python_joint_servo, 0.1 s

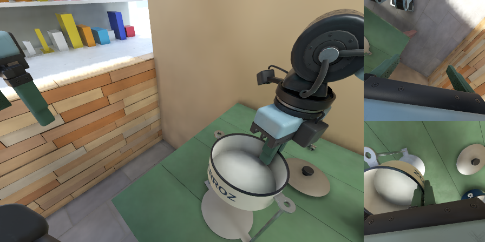R joints 149 21 -100 100 -66 86 28, 475 -55 189, 0 0 -100, 74 -68 0, 3. L joints 38 111 28 123 -53 103 -138, 327 376 288, 0 0 -100, 0 100 0, 110. Torso joints 318. Base. Head 22 40. Camera 221 32 449, 71 29 -64, 37 -93 0
right.servo_j([2.599, 0.371, -1.748, 1.737, -1.158, 1.502, 0.487])
right.gripper.move(0.003)
left.servo_j([0.670, 1.945, 0.484, 2.152, -0.923, 1.803, -2.406])
left.gripper.move(0.110)
torso.move(0.318)
base.move(0.000, 0.000, 0.000)
head.move(0.383, 0.691)

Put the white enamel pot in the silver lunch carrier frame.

right.servo_j([2.587, 0.373, -1.753, 1.745, -1.168, 1.491, 0.490])
right.gripper.move(0.000)
